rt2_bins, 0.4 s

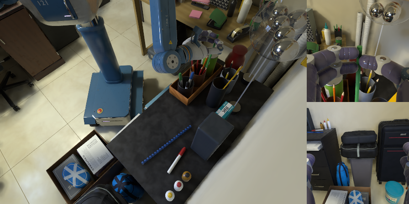R 548 -524 178, 63 77 -6, 77 -63 -1, 126, tips 0 -75 146, 12 74 147, -12 74 147. L 397 657 360, -58 80 -17, 81 59 3, 0, tips 0 10 130, 12 -7 131, -12 -7 131. Camera 921 461 831, -50 -6 -87, 0 100 -7

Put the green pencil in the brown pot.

0 128 128 128 128 128 128 0 128 128 128 128 128 128 128 128 128 117 139 123 120 159 103 255 128 128 128 128 128 128 128 128 128
